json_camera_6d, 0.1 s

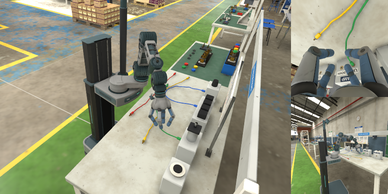R 95 150 1065, 8 96 26, 96 -1 -27, 50, tips 0 -34 158, 35 0 158, 0 35 158, -34 0 158. Base. Camera 866, 8 -80 -60
{"arm": {"position": [0.095, 0.150, 1.065], "rotation": [0.255, -0.276, 0.927, 0.963, -0.011, -0.268], "gripper": 0.050, "thumb": [0.000, -0.034, 0.158], "index": [0.035, 0.000, 0.158], "middle": [0.000, 0.035, 0.158], "ring": [-0.034, 0.000, 0.158]}, "base": [0.000, 0.000, 0.000]}

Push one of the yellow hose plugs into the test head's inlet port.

{"arm": {"position": [0.068, 0.144, 1.064], "rotation": [0.475, -0.293, 0.830, 0.876, 0.069, -0.477], "gripper": 0.050, "thumb": [0.000, -0.034, 0.158], "index": [0.035, 0.000, 0.158], "middle": [0.000, 0.035, 0.158], "ring": [-0.035, 0.000, 0.158]}, "base": [0.000, 0.000, 0.000]}
